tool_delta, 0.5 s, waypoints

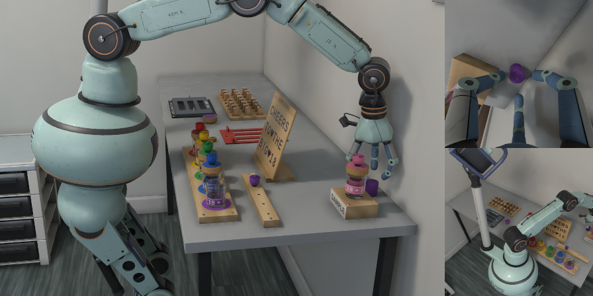R 387 526 1182, 11 99 2, 98 -11 16, 51, tips 0 -34 147, 30 17 146, -29 17 147. Base. Camera 594, 0 37 93, 100 -1 0

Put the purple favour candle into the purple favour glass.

R500496527500500500491t500505500i496498500m504498500 B500500500
